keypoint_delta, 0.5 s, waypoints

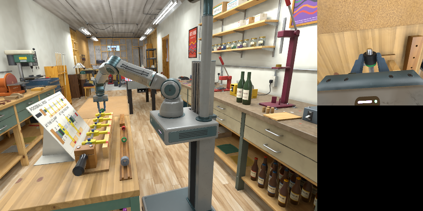R -470 384 1397, 0 100 0, 98 0 19, 33. Base. Camera 457, -1 25 97, 100 3 0

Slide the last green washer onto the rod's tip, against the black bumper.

R501483499487500498511500502 B500500500
